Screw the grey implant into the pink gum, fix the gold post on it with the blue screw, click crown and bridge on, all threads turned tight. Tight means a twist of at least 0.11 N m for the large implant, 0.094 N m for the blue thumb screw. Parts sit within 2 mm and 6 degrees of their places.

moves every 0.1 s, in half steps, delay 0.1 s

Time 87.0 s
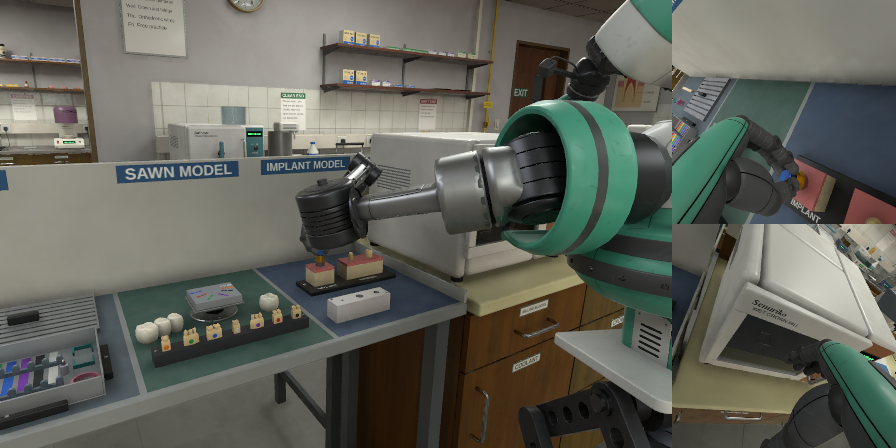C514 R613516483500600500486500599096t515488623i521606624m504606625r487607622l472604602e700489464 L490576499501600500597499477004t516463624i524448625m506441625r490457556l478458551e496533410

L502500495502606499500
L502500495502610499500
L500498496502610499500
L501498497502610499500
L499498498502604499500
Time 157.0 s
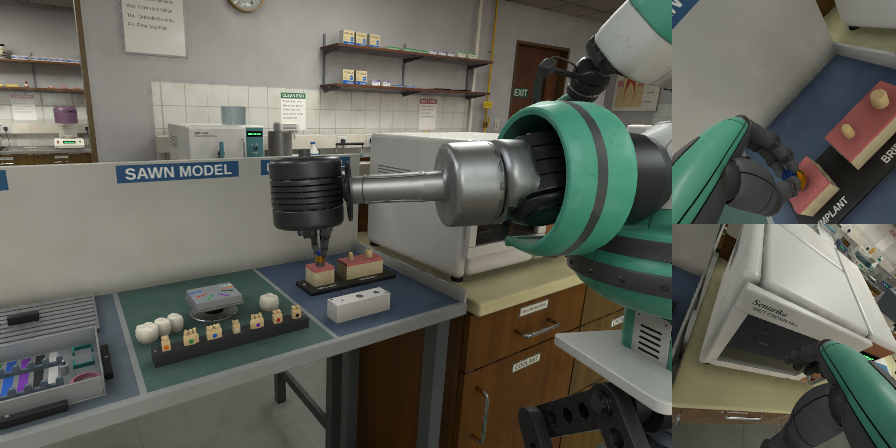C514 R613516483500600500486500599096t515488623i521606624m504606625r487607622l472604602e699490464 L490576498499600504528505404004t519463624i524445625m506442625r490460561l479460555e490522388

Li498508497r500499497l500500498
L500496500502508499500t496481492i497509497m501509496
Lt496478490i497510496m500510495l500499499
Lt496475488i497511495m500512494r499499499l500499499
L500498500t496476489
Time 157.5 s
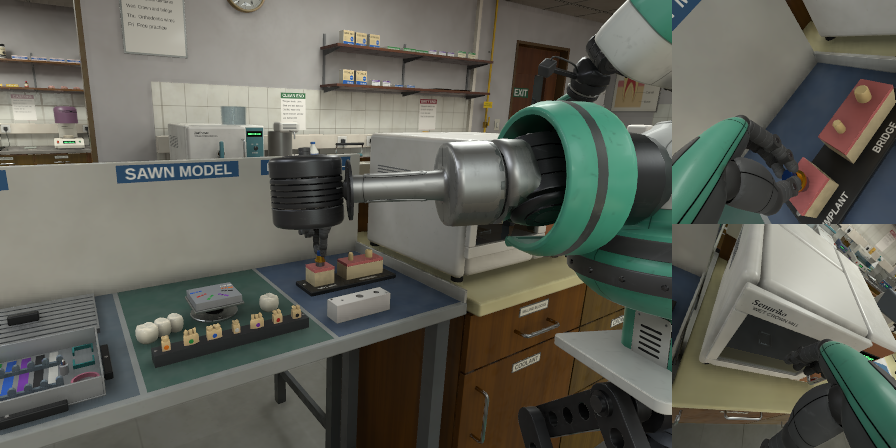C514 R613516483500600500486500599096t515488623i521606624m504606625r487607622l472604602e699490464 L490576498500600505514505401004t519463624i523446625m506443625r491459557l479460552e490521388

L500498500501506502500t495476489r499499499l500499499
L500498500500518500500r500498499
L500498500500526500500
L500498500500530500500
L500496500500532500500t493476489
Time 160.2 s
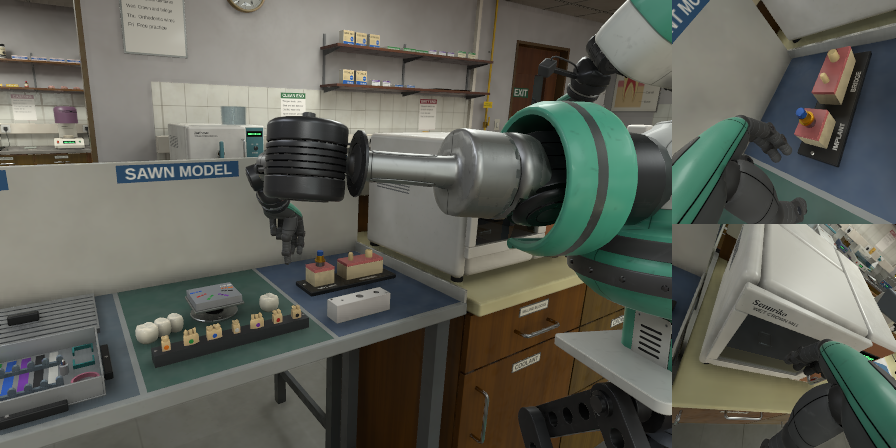C514 R613516483500600500486500599096t515488623i521606624m504606625r487607622l472604602e699490464 L473573477500600502483502401049t515486624i524421625m506421625r490461564l479461559e491510374

L458532447496500500500
L471532465
L482536478
L493530490
L499520498
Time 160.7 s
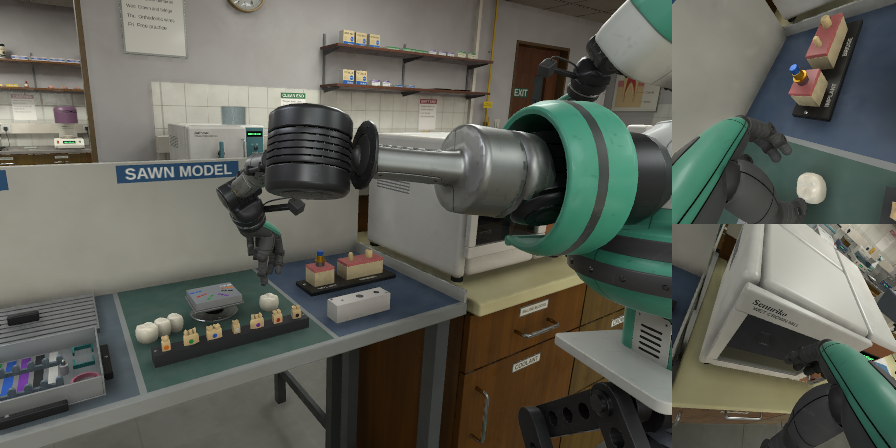C514 R613516483500600500486500599096t515488623i521606624m504606625r487607622l472604602e699490464 L463580465500600500483500402050t515486624i524421625m506421625r490460566l479461560e492508370

L500508500
hold
hold
hold
L502508499
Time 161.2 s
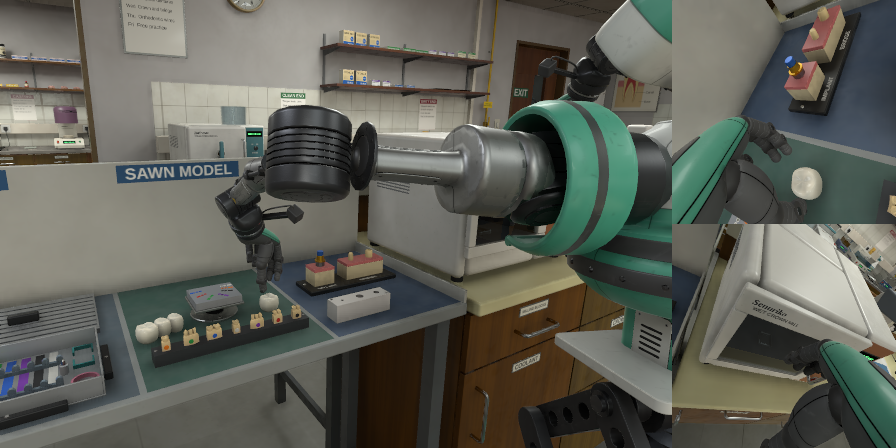C514 R613516483500600500486500599096t515488623i521606624m504606625r487607622l472604602e699490464 L463583464500600500483500402050t515486624i524421625m506421625r490460566l479461560e492509371

L502516499
L501528497
L499534498
L501536497
L502530499499500498500
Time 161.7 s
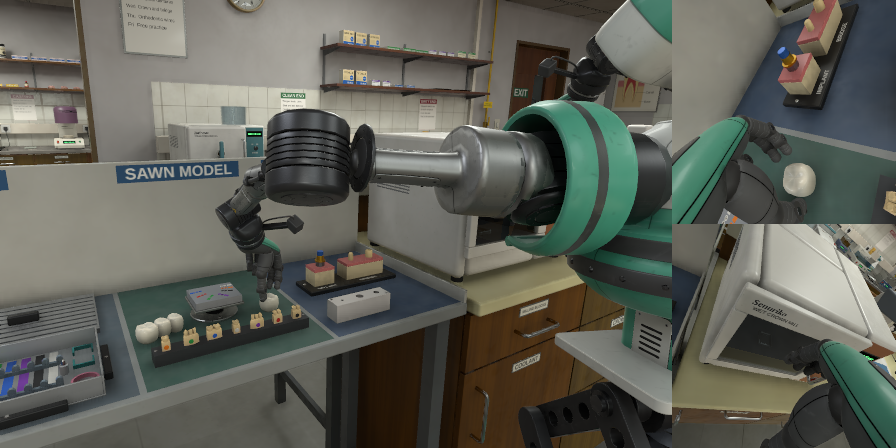C514 R613516483500600500486500599096t515488623i521606624m504606625r487607622l472604602e699490464 L463589464500600500483500402050t515486624i524421625m506421625r490460566l479461560e492510372

L500520500
L500514500t500497500i500503500m500502500
L500510500t500495500i500505500m500504500
Lm500504500
Lt500496500i500505500m500504500
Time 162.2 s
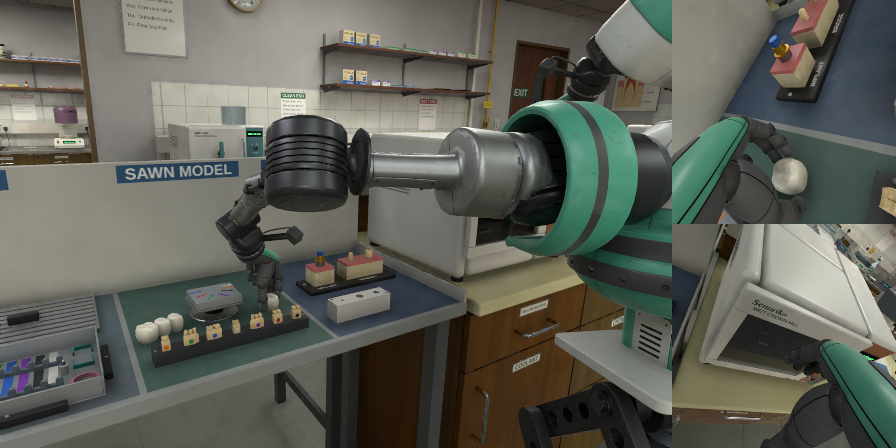C514 R613516483500600500486500599096t515488623i521606624m504606625r487607622l472604602e699490464 L463594464500600499483499402044t516483624i524424625m506423625r490460566l479461560e491512373

Lt499496500i500505500m500504500
Li500505500m500504500
Lt500497500i500505500m500504500
Lt500501500i500501500m500504500
Lt501495500i499503500m500501500
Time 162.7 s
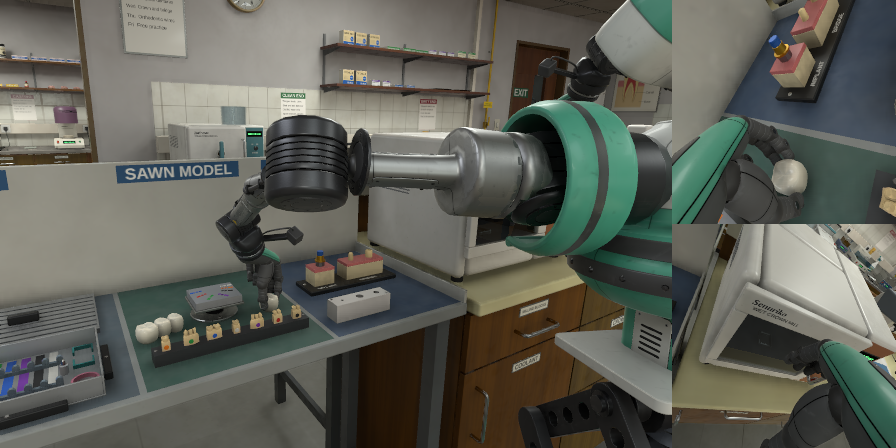C514 R613516483500600500486500599096t515488623i521606624m504606625r487607622l472604602e699490464 L463594464500600499483499402035t515480624i524430626m506428625r490460566l479461560e491512373

Lt501484497i499507498m500505498r500500498l500500498
L502494499t502473493i498512497m500510497r500500497l501500497
L502484499t502472492i498514496m500512496
L500466500500502500500t503472491i498515496m500514495r500500497l501499497
L500448500500506500500i498516496r500500497
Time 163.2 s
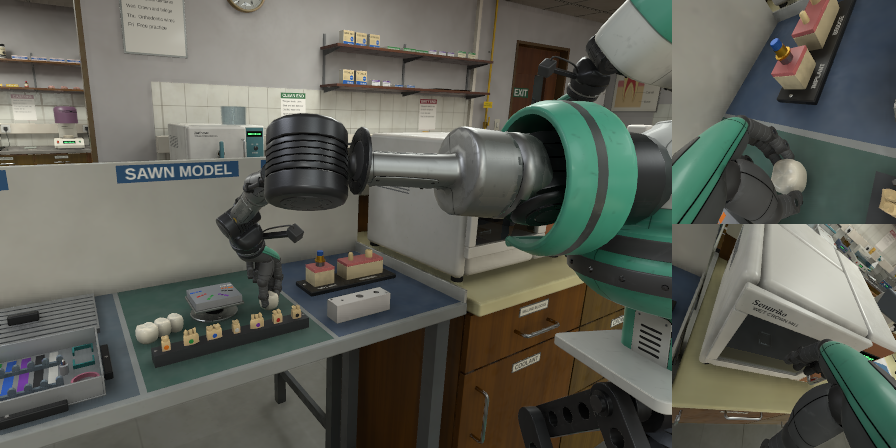C514 R613516483500600500486500599096t515488623i521606624m504606625r487607622l472604602e699490464 L463592464500600499483499402032t515477624i524431625m506429625r490460563l479461557e491511373

L501430502500510500500l500500498
L505412506500512500500r500500497l500500498
L518408522500514500500
L536418545500516500500r500499497l500499498
L553444567500518500500
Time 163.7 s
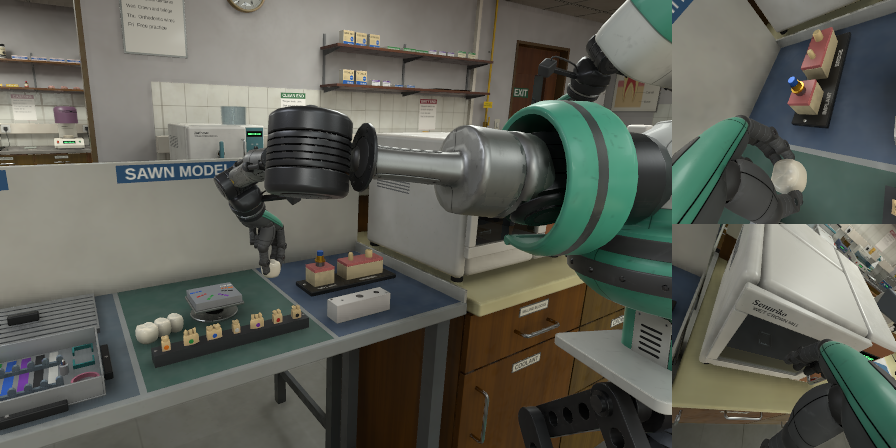C514 R613516483500600500486500599096t515488623i521606624m504606625r487607622l472604602e699489464 L467571468500600499472499404031t515476624i524431626m506429625r491460559l479460553e492509372

L566470583500518500500
L568490587500516500500r499499498l500499498
L565498582500514500500
L555498571502514499500
L547498559502512499500r500498499
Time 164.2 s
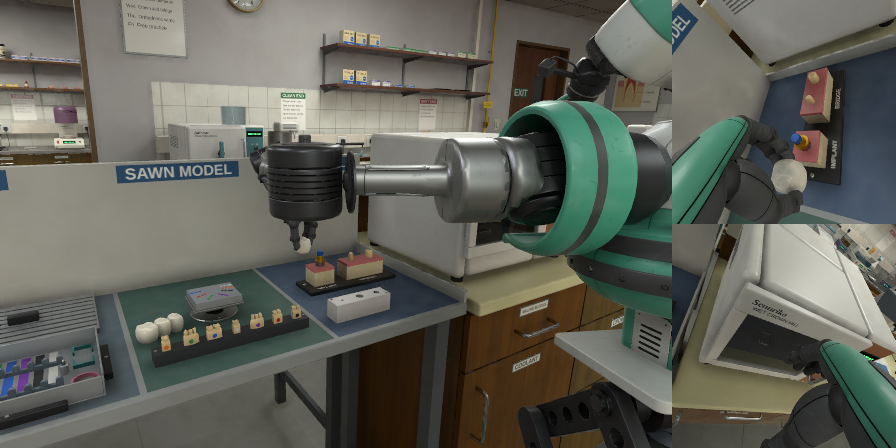C514 R613516483500600500486500599096t515488623i521606624m504606625r487607622l472604602e699489464 L481567487500600499460499408031t515476624i524431626m506429625r490459556l478459551e490517384

L539502548500510500500
L533504539500506500500
L523506529502504499500
L512508516
L505508506501502502500
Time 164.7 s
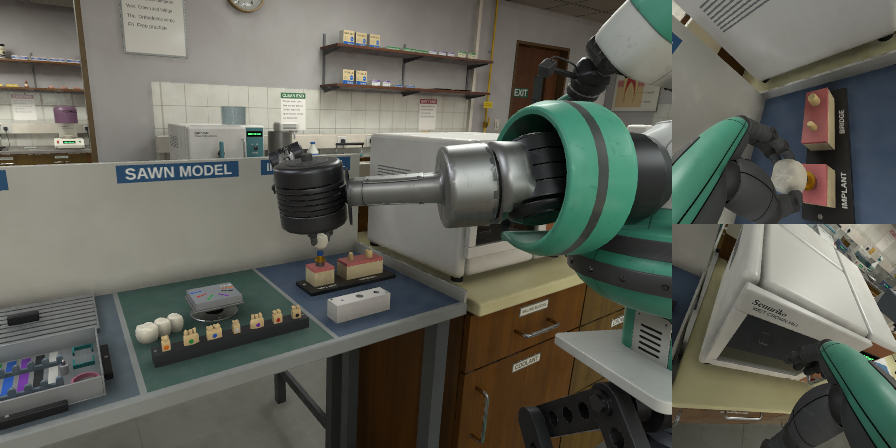C514 R613516483500600500486500599096t515488623i521606624m504606625r487607622l472604602e699489464 L489568497501600499454500411031t515476624i524431626m506429625r490457556l478459551e491524395

hold
hold
hold
L500504500500498500500
L500510500500496500500
L500518500500496500500
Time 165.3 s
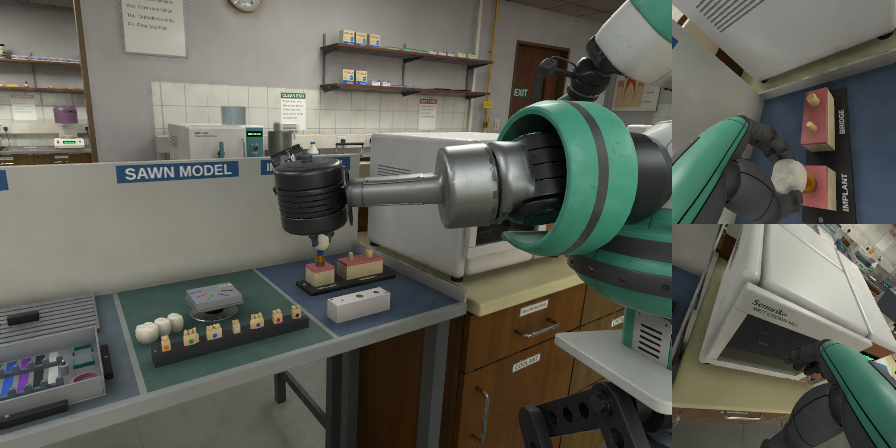C514 R613516483500600500486500599096t515488623i521606624m504606625r487607622l472604602e699489464 L490569498500600500454500411031t515476624i524431626m506429625r490457556l478459551e491524396

L500522500500496500500
L502524499
L502520499
L499516498
L500512500
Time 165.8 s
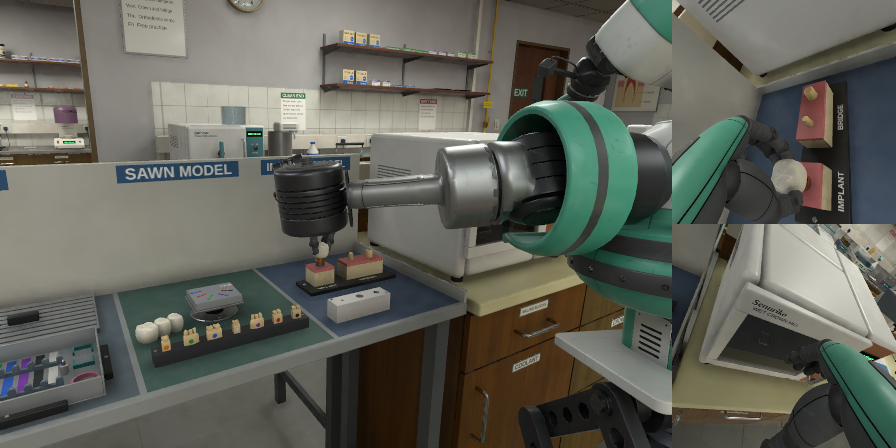C514 R613516483500600500486500599096t515488623i521606624m504606625r487607622l472604602e699490464 L490575498500600499456499410031t515476624i524431626m506429625r490457556l478459551e491525396

L500506500
hold
hold
L499502498t502486497i499508498m500508498
Lt500501500i500501500m500501500
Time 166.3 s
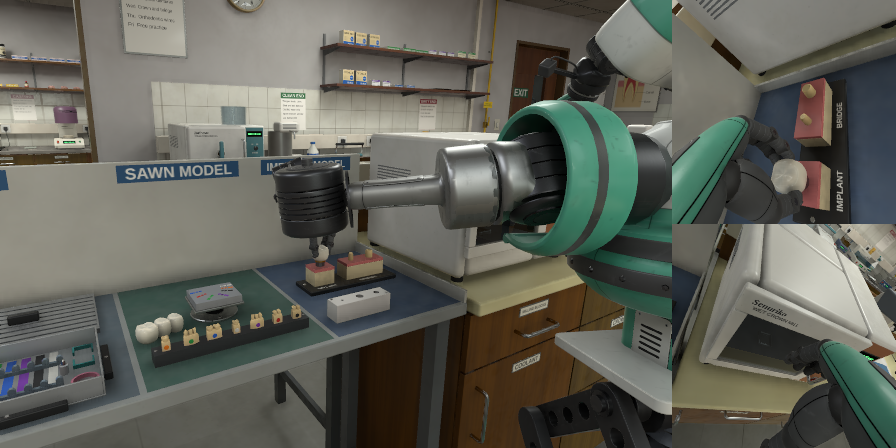C514 R613516483500600500486500599096t515488623i521606624m504606625r487607622l472604602e699490464 L490576498500600500456500410031t515477624i524431626m506429625r490457556l478459551e491525396

Li500499500m500499500
L501500497t500501500i500498500m500498500
L501492497t500501500i500498500m500498500
L500482500t500502500i500498500m500498500
L498472501t500506500i500493500m500494500r500502504l500500502
L500470500t501497500i499505499m500503500r500503510l501502509
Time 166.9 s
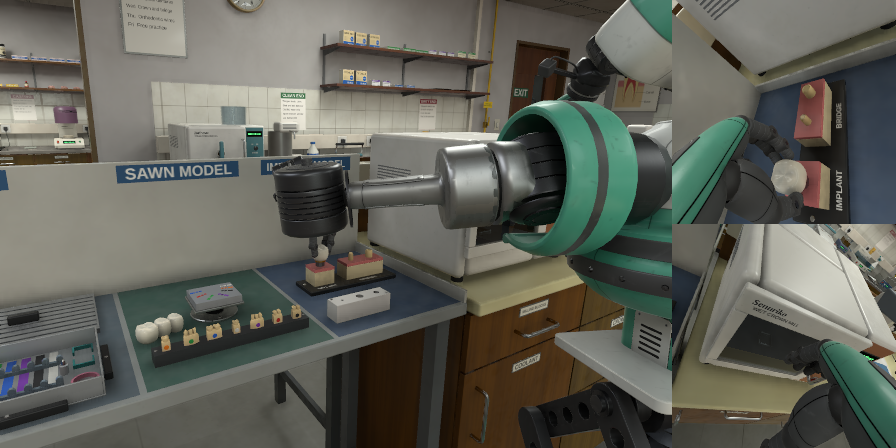C514 R613516483500600500486500599096t515488623i521606624m504606625r487607622l472604602e699490464 L489575498500600499456499410037t514479624i524428626m506426625r490457556l478459551e491525395

L500474500t501495500m500505500
L500480500i500507500m500505500
L498488501t500495500i500505500m500505500r500500502
L500494500t500496500i500504500m500505500
Li500506500m500505500
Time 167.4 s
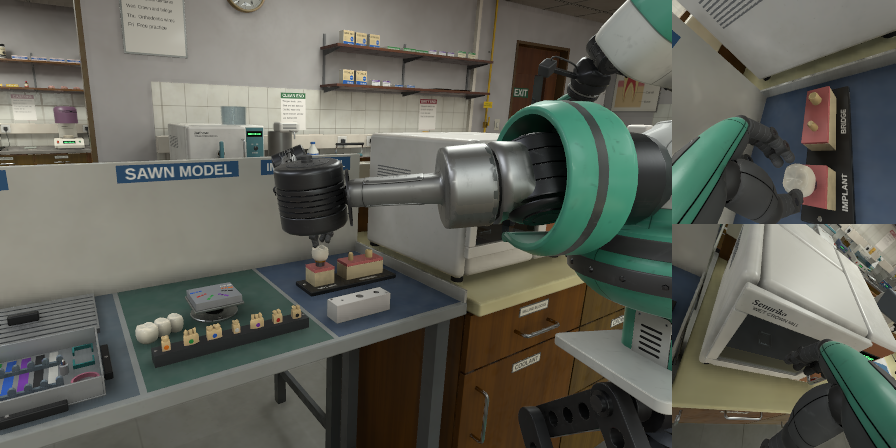C514 R613516483500600500486500599096t515488623i521606624m504606625r487607622l472604602e699489464 L489569498500600500456500410030t515476624i524433626m506429625r490460566l479461560e491524396

Lt500496500i500505500m500505500
L500502500t500496500i500505500m500505500
Lt500496500i500506500m500505500
L500504500t500496500i500505500m500505500
Lt500496500i500505500m500505500
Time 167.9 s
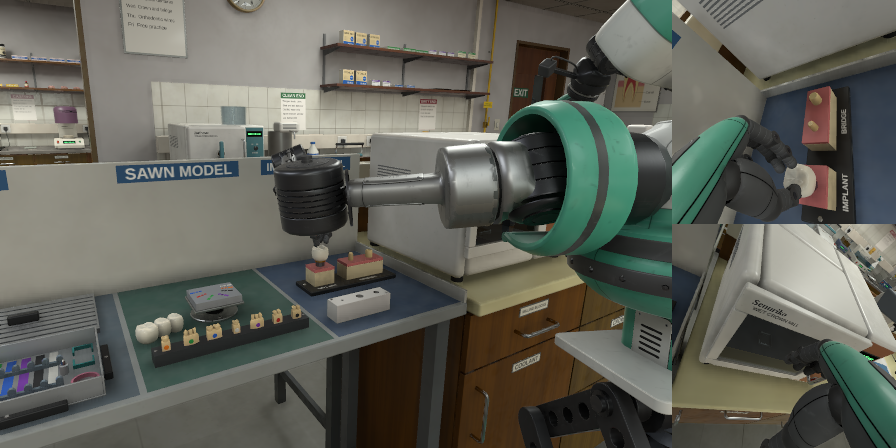C514 R613516483500600500486500599096t515488623i521606624m504606625r487607622l472604602e699490464 L489570498500600500456499410016t515470624i524441626m506437625r490460566l479461560e491524396

Lt500496500i500506500m500505500
L500500500t499496500i500506500m500506500
Lt499496500m500506500
Lt500495500m500506500
Lt500495500
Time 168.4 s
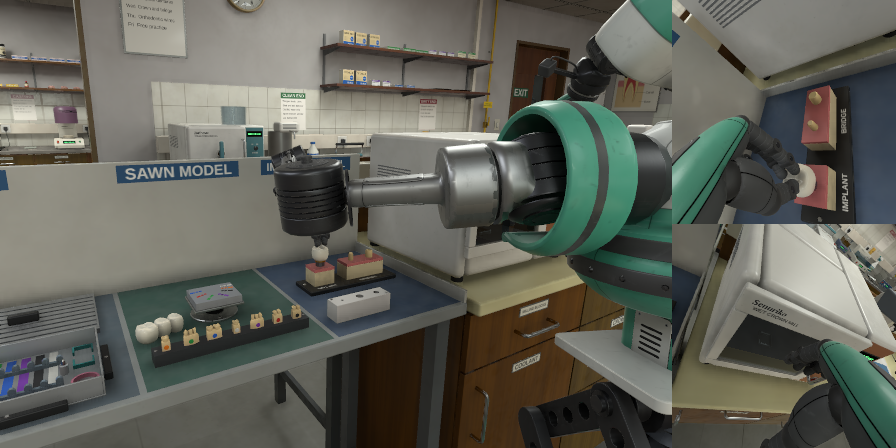C514 R613516483500600500486500599096t515488623i521606624m504606625r487607622l472604602e699490464 L489570498500600500456499410002t515464624i524449626m506445626r490460566l479461560e491524396

Lt500495500
hold
L502502499t501491497i499505498m499505497r500500499l500500499
L500508500500502500500t502484494i498508497m499508496r500500497l500500497
L499514498500504500500t502483493i497508496m499509495
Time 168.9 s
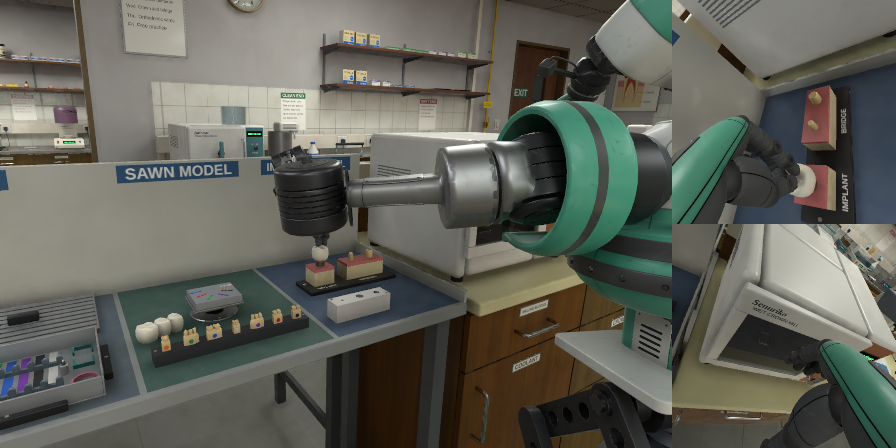C514 R613516483500600500486500599096t515488623i521606624m504606625r487607622l472604602e699489464 L489570498500600500456500410000t515459625i524450626m506449626r490460566l479461560e491524396

L499516498t501492497i498504498m500504498r500500497l501500497
L499522498500504500500t502486494i498507497m500506497r500500497l501499498
L500528500t503480491i497510496m499509495l501499498
L500532500497504499500r500500497l500500498
L497536499496504500500l500500498
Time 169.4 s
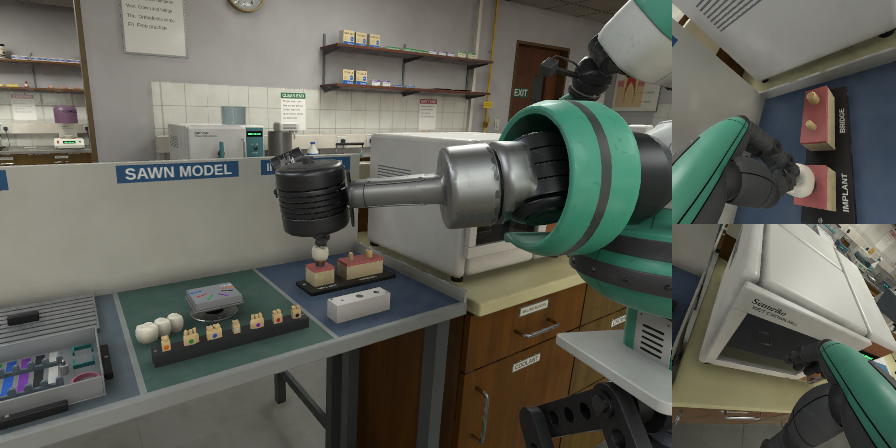C514 R614516482500600501486499599096t515488623i521606624m504606625r487607622l472604602e699489464 L490571498500600501454501411000t515457623i523451625m506451624r490460561l479460555e491525396

L496540500496504502500r500499497l500500498
L496542500496504502500l500500498
L496544500496504500500
L496544500496504500500i499510495r499499498l500499498
L496544500496504500500
